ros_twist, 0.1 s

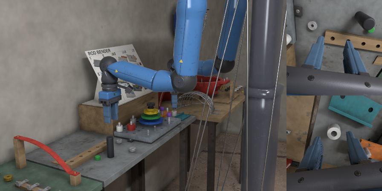R 448 -284 66, 0 0 -100, -58 81 0, 46. L 417 272 138, 1 0 -100, -10 99 0, 38. Base. Camera -472 1233 546, 58 -78 -23, -80 -59 -2

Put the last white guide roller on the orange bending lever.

right_twist: {linear: {x: -0.003, y: -0.004, z: -0.030}, angular: {x: 0.00, y: 0.00, z: 0.00}}
right_gripper: {position: 0.046}
left_twist: {linear: {x: 0.000, y: 0.000, z: 0.000}, angular: {x: 0.00, y: 0.00, z: 0.00}}
left_gripper: {position: 0.038}
cmd_vel: {linear: {x: 0.000, y: 0.000}, angular: {z: 0.00}}
